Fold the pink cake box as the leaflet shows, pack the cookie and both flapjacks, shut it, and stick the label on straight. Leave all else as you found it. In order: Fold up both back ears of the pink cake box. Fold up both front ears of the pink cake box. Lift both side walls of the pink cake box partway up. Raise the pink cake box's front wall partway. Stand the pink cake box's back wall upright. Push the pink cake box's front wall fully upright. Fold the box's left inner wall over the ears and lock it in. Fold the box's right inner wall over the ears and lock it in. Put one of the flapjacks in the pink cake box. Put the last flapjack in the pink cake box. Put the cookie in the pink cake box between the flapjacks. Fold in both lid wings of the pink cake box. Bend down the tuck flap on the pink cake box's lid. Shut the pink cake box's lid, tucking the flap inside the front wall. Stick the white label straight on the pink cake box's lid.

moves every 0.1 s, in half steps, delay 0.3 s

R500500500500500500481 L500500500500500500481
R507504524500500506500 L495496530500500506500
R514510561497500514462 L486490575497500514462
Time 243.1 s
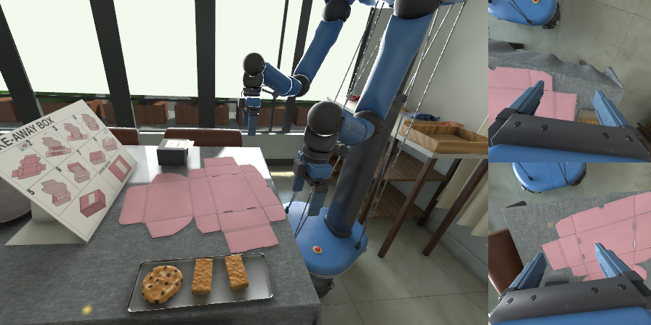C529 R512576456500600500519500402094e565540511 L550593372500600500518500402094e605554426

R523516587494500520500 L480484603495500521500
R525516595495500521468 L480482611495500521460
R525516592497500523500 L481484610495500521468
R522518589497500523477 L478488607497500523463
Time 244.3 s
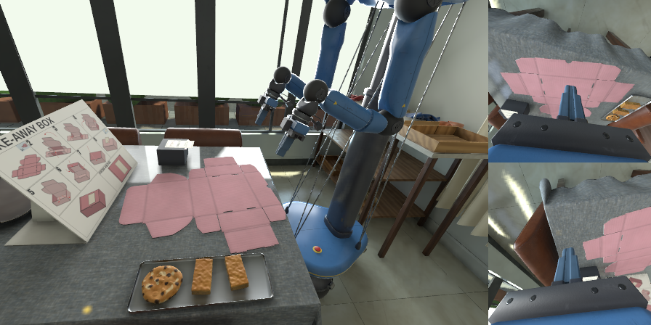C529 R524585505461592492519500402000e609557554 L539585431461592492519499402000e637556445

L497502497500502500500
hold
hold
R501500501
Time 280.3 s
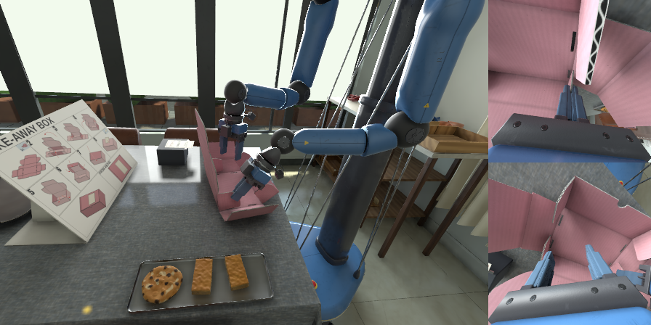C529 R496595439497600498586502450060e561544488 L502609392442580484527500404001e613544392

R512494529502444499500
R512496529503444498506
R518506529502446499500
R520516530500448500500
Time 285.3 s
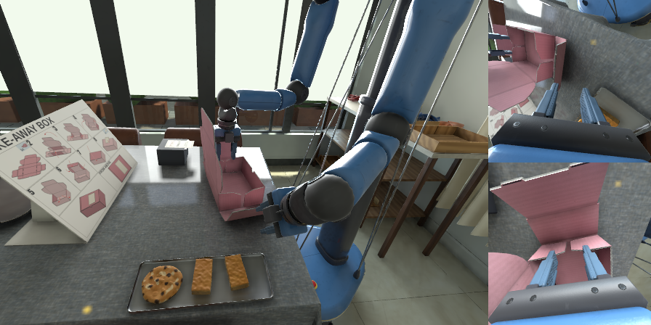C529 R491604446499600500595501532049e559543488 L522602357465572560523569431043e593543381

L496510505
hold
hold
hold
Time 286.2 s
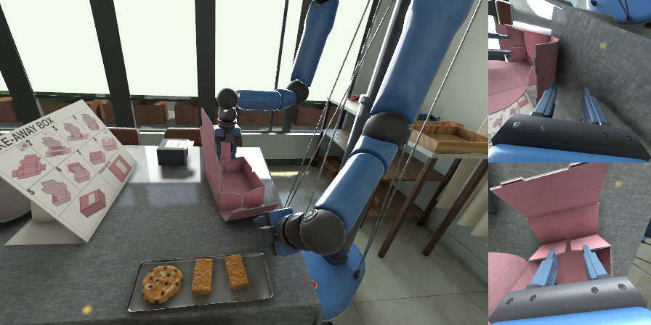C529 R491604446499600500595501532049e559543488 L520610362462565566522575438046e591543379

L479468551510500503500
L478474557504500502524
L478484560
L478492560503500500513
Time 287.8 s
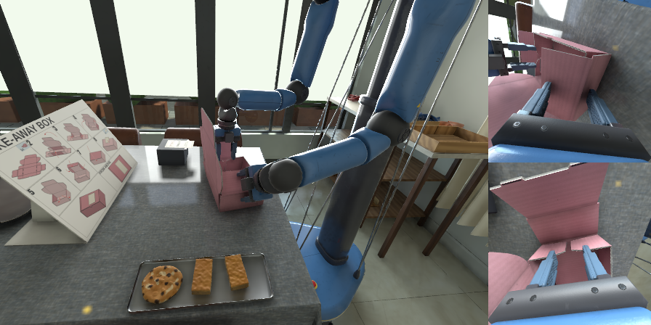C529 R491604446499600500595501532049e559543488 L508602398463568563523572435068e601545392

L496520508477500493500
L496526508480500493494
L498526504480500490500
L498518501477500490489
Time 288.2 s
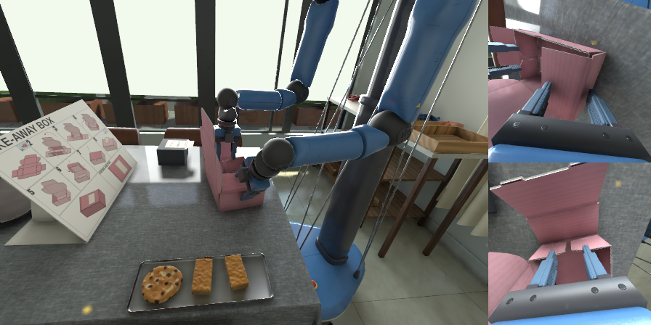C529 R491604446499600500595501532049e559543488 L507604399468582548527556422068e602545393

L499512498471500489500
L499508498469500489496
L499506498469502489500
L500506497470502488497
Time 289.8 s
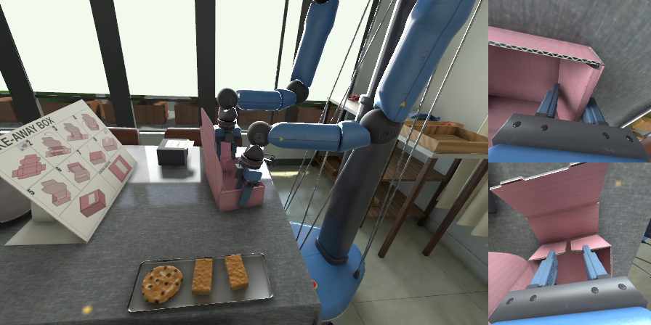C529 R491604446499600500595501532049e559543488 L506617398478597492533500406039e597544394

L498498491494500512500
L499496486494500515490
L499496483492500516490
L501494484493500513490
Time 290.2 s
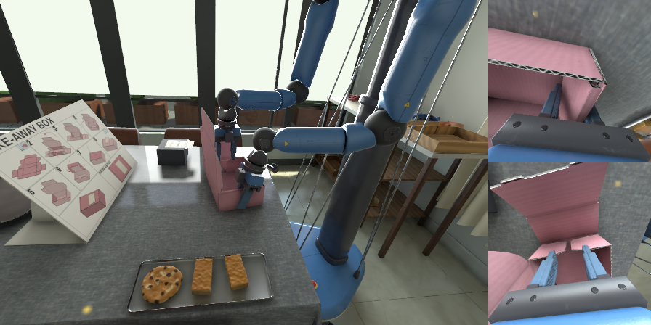C529 R491604446499600500595501532049e559543488 L506619396470595490533501406024e601545393

L500496490493500511490
L499500493493500508490
L498500494496500505479
hold
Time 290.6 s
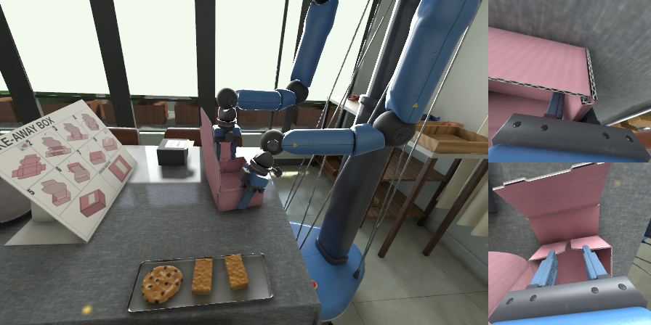C529 R491604446499600500595501532049e559543488 L506618395460591487533501406020e606545393

hold
hold
hold
hold
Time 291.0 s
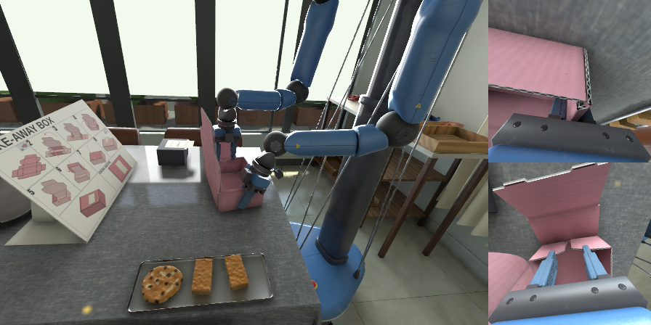C529 R491604446499600500595501532049e559543488 L506618394459590486533500406013e607544393

hold
L496504498496498508500
L493508498493498518500
L492508499495500519500
L493514498494500515510
L493516498495500514505
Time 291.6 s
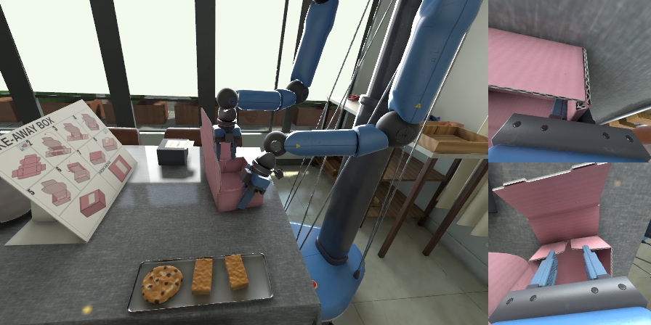C529 R491604446499600500595501532049e559543488 L506618393457589485533500406013e608544392

L493518498496498511515
L495516494493498508500
L498518494491500505500
L498520491486500501500
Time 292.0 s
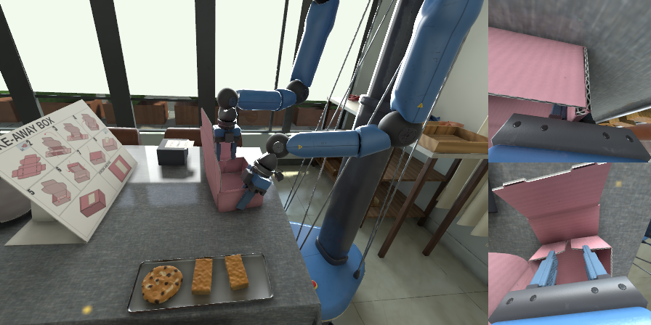C529 R491604446499600500595501532049e559543488 L506618393453587484533500406023e609544392

R502506503498504497500 L498522491482498499500
R502478506491518492500 L497524492486498501500
R497446512483534488500 L496526495492498503500
R485442529476546488500
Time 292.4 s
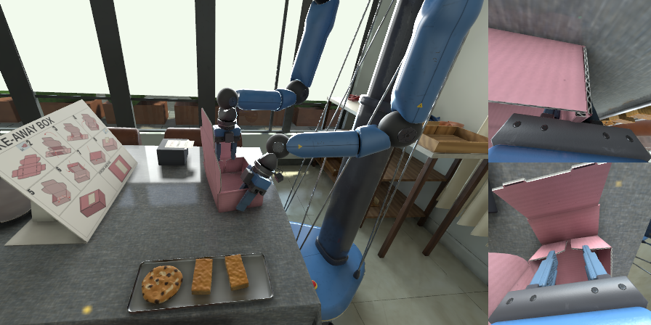C529 R491604446499600499595501532049e559543488 L506618393453586479532494405028e607544392

R477460548473552488500 L499524496495498504510
R472476562471552485500 L500518497499498506500
R471486568471550482500 L499510498502496509500
R469490572471550479500 L500506500507496509500
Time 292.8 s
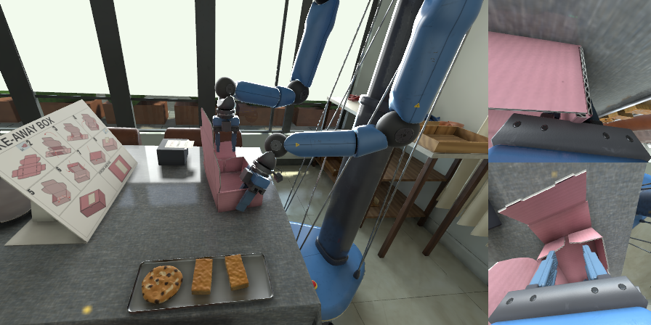C529 R490594451505599484600496504050e560544492 L506618393454586477532491406028e607545392

R471492573472548476500 L500504503510498510500
R473496574473546475500 L501504502506498508500
R475498570475546474500
R480510559477544470500
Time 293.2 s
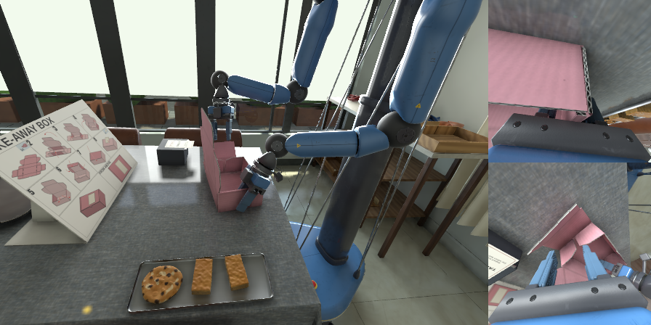C529 R483590467507591460593479469050e558544496 L505618393452586481533498405038e609545392

R484522548480542465500
R488542534483542462500
R492558519487542460495
R502572496488542459500
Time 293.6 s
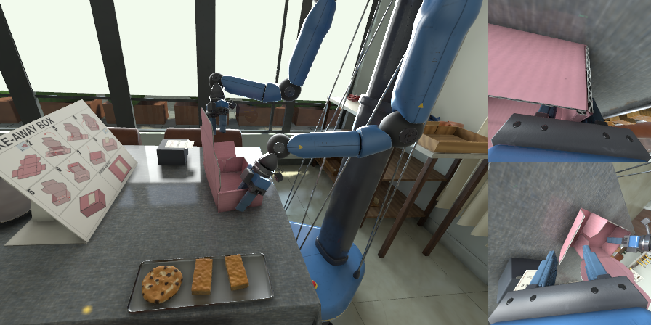C529 R479591481509579440570452447050e550542501 L505617393451585483533500406038e610544392

R508574478491538462500
R508548481497524477500
R502516493
hold
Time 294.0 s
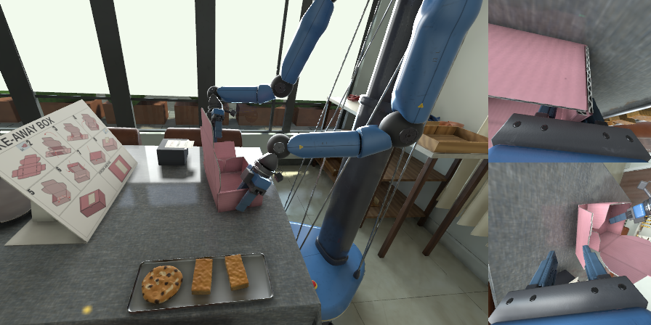C529 R478605483511569428531429437047e544540504 L505617393451585483533500406038e610544392

R502500499
hold
hold
hold
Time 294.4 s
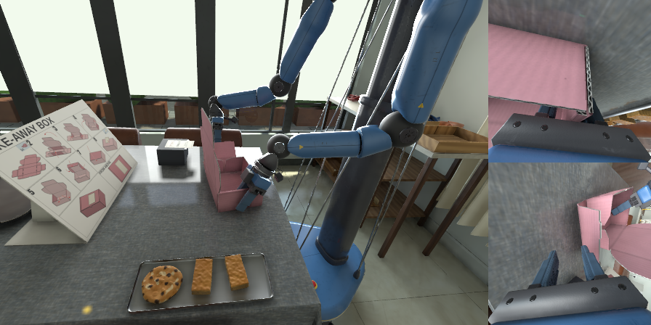C529 R478609481510568427522427435045e544540504 L505617393451585483533500406038e610544392

R506504468489500496523
R514504439478498492500
R518488438477498493500
R518468448481500495500
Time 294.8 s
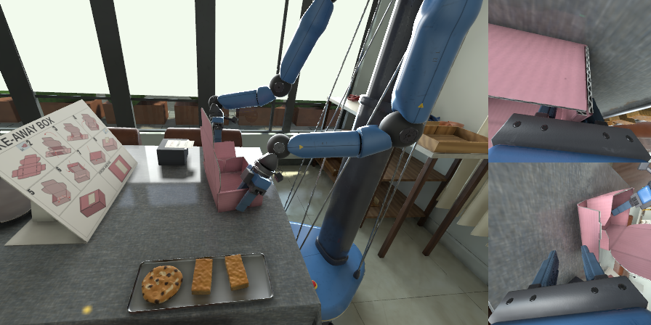C529 R479609478511565425521425438045e543540504 L505617393451585483533500406038e610544392

R519464450489500496500
R520472444496500498510
R520482441
R522490440
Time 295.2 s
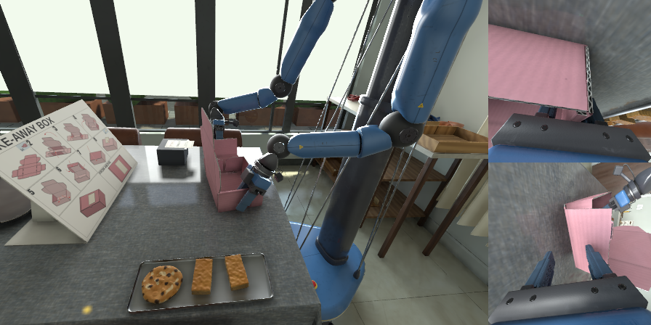C529 R483604466515554417518416449067e546541501 L505617393451585483533500406038e610544392

R520492444493498498500
R518492451488498494500
R514492459487498493500
R513496467491496495500
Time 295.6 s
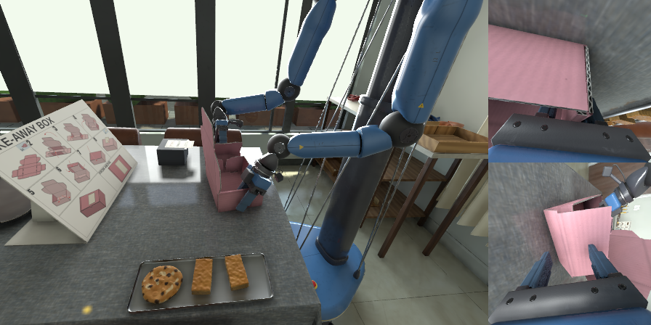C529 R488602453516552416518415450070e553543497 L505617393451585483533500406038e610544392

R507500477504498502500
R505504484520502510500
R506504488528504514500
R506504488531504514497 L503506498
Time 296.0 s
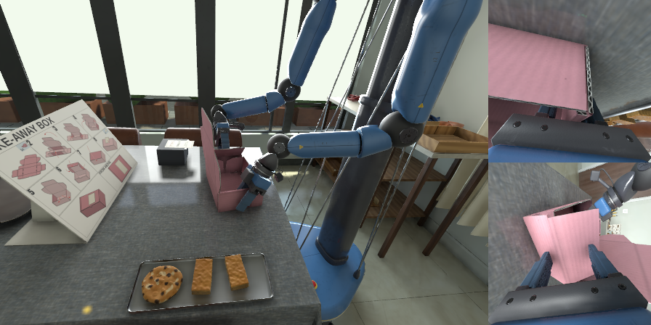C529 R490601446519548414516413454070e554543496 L505618393451585483533500406038e610544392

R504506489531502511497
R503506490529502511500
R503506490526500510500
R503510490526500510500
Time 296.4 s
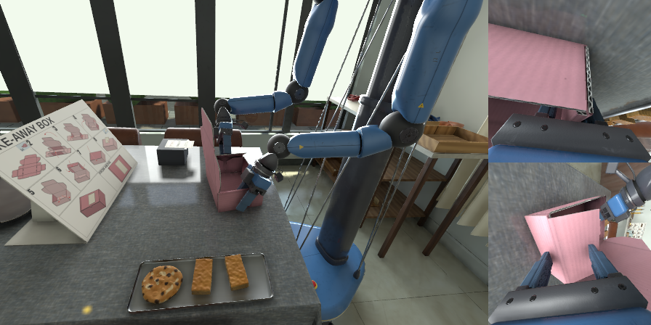C529 R491602443511568428523427435070e562544495 L505617393450585483533500406038e610544392

R503520490525500509500
R503528490520500507496
R502524493521500507500
R502520496525500509495
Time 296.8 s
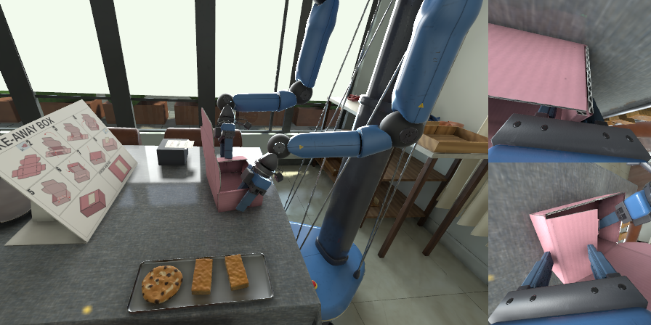C529 R492604441505582443528444422067e565544495 L505617393450585482533500406038e610544392

R502514499527500509500
R500510500530500510496
R500506503533500510500
R498504501532500508496
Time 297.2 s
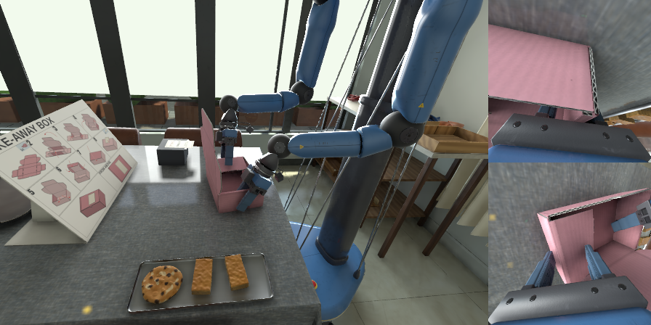C529 R492608441499591459531461413058e566544494 L505617393451585482533500406038e610544392

R497506502529500508500
R497506502525500509497
R497508502519500508500
R497512502515500509497
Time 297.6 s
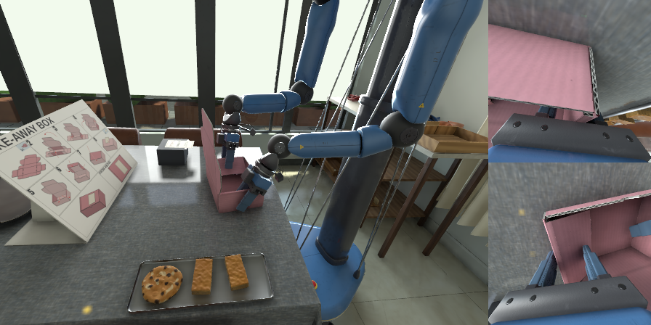C529 R492609441493598481533485407050e565544492 L505617393450585482533500406038e610544392

R496518501510500510500
R493526501505500509497
R492530499500500510500
R494530499499500511497
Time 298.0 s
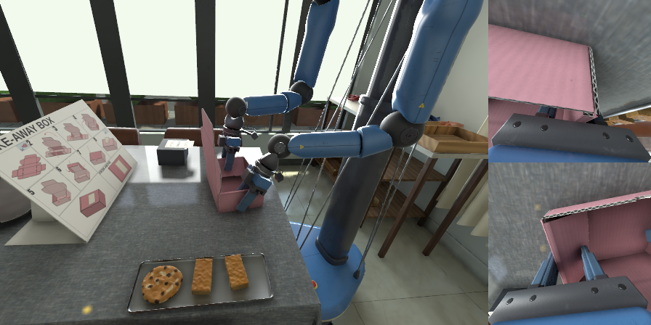C529 R491611442486599493533498406045e565544491 L505617393450585482533500406038e610544392

R496528501499500511500
R497526502497500510497
R497516502496500508500
R497508502496500508485
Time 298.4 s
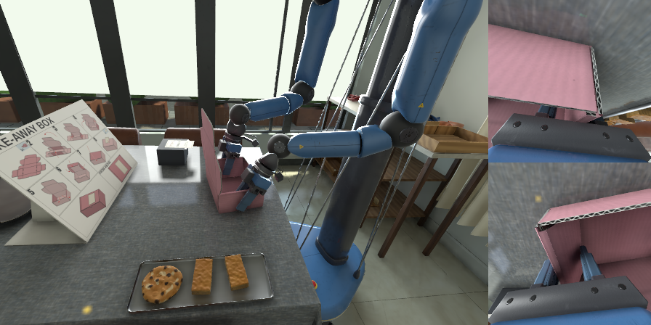C529 R490617442478597492533500406039e566544492 L505617394451585482533500406038e610544392

R492498506495500514500
R490496513496500518490
R490494513499500518490
R490494513499500516490
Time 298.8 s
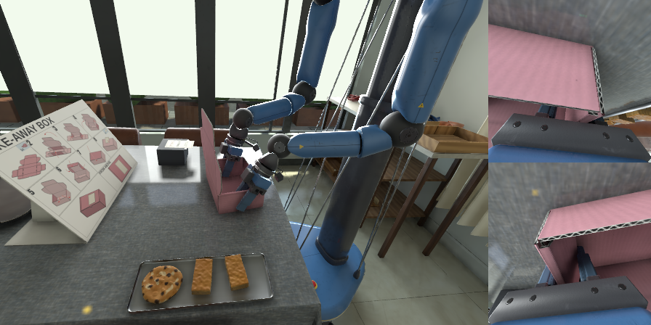C529 R489618442471595488533498406025e570545495 L505617393451585482533500406038e610544392

R493496508497500512491
R494498505499500511492
R494498502499500508493
R496498501499500506493
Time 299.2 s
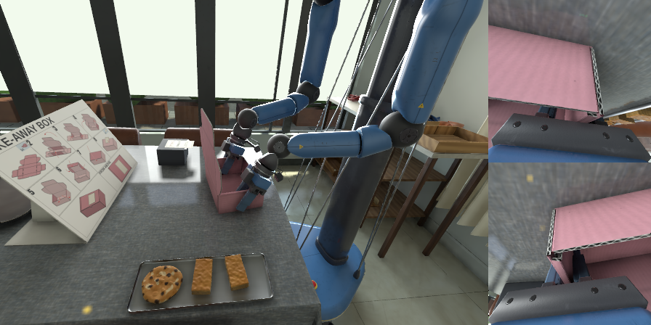C529 R488617444462591486533499406014e574545498 L505617393451585482534500406038e609544392

R496500501500498503494
hold
hold
hold
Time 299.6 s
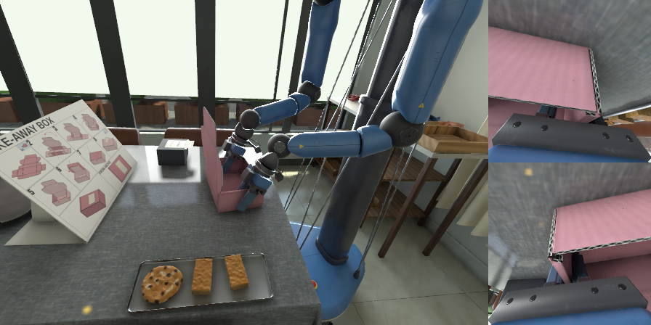C529 R488617445459590486533500406013e575545498 L505617394451585482534500406038e610544392

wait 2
R494502499496500511500 L504470495504502492500
R493506498492500519500 L507432492507500480508
R493514498492500519500 L506414495511500471500
R493520498495500514510 L509420493514496469516
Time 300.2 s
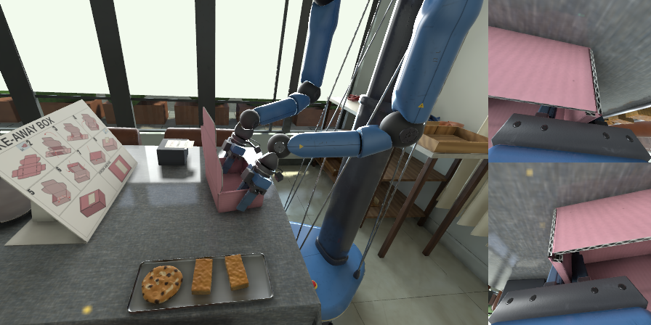C529 R488617445458589485533500406013e575544499 L506615393453587483534500406038e610544392

R497520500496500508504 L520450464515474481500
R498520501498500507515 L530480431514450495525
R500518503501500507500 L534494416514440499500
R498520504505500509500 L527496414514438502500
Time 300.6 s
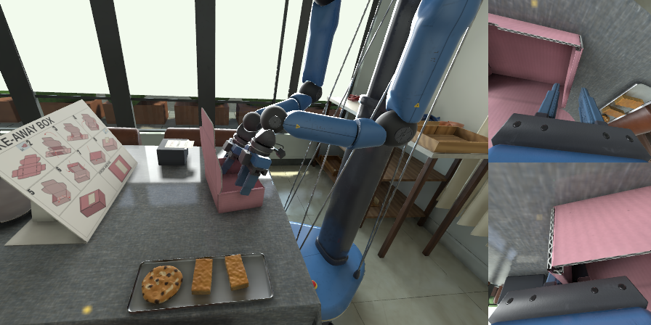C529 R486617444452586483534500406013e576544499 L509599389471595489542502409052e605544393

R498516507510500510500 L521498416513438500500
R497518510513500510500 L516500419512440499500
R498520507509502508500 L509504420512442496500
R498524504505502506510 L500506419512442493500
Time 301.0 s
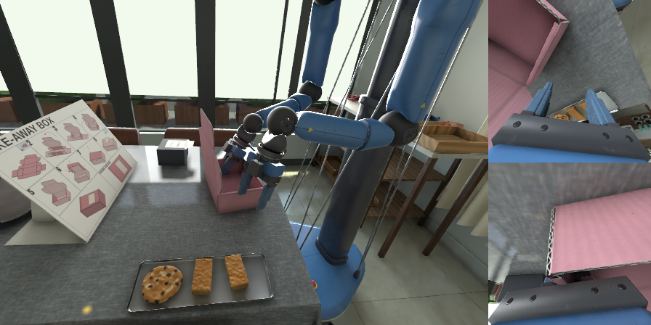C529 R486618444450586486534505406028e575544499 L515598371476596487578511438063e607544394

L490514419513442490500
R500516503498502504500 L476520420514442489500
R504482499491502495500 L462526418517442487500
R509442498488504484500 L457528422519444485500
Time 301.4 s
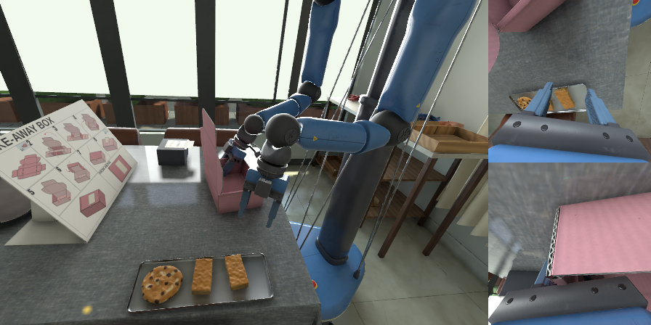C529 R486618445449586490534510407038e575544499 L516599353486598488597511479063e597544391

R506412498495504474500 L465520441514456489500
R509406505506500468497 L478510464508472494500
R505408514506496478497 L491504485503486498500
R499416521503494490496
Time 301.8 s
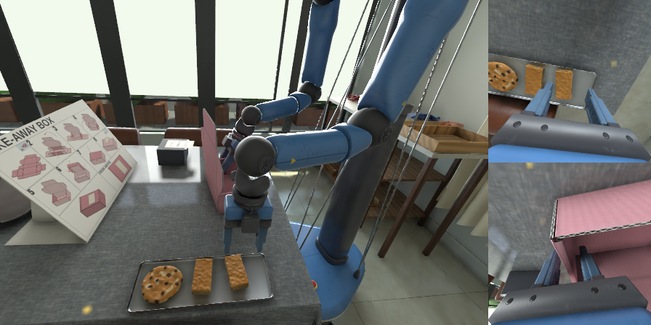C529 R487607445461591487533501406038e575545499 L508605337499600498598501521063e577540378

R491422535503490498500
R488424547502484499500
R484430561502478499500
R478434573500474500496
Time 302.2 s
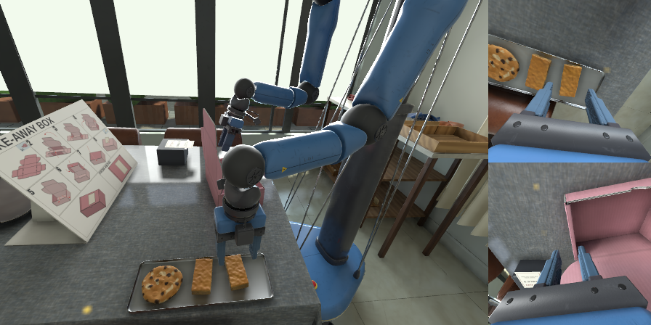C529 R487589450471595489538500407034e572545497 L507606335500600500596500527063e574538376

R472438585500470500500
R472448588500468500500
R484468558500478500500
hold
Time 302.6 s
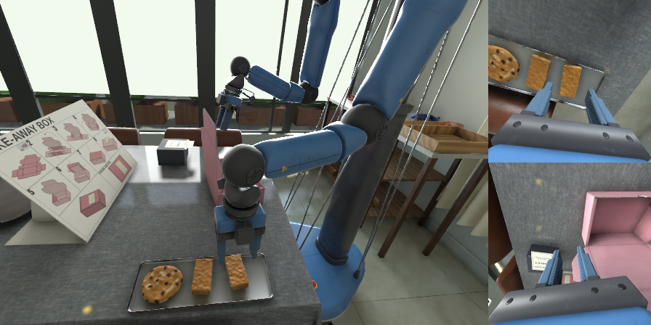C529 R483574465474595483555500416030e571545496 L506606335500600500596500527063e574538376

R498498501
hold
hold
hold
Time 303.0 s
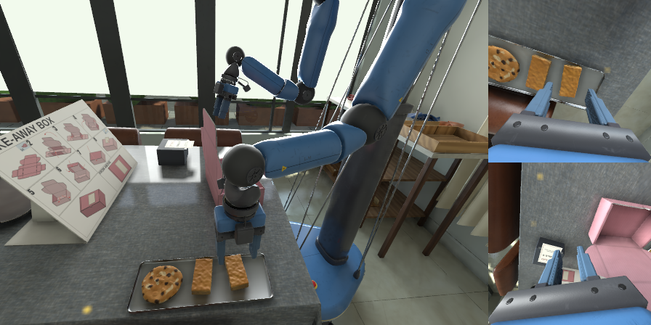C529 R480570473476595480563500422030e568545496 L506606335500600500596500527063e575538376

R501500502
hold
hold
hold
